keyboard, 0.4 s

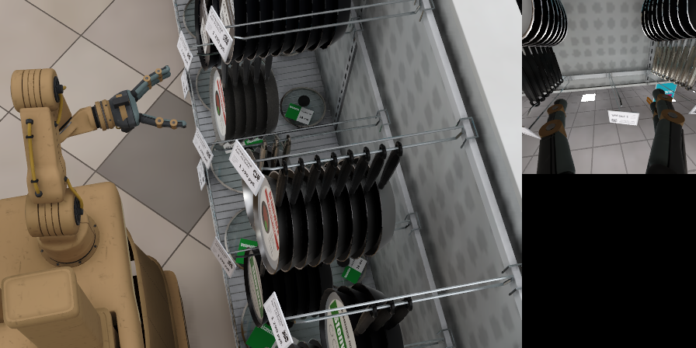R -143 1419 790, 95 0 30, -30 0 95, 106, tips 0 -63 122, 10 62 123, -10 62 123. Camera 2524, 2 92 40, 100 -3 0

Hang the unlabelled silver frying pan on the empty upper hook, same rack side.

> a4 f65 w16 x25 thumb 0 14 -1 index 0 -15 -1 middle 0 -15 -1
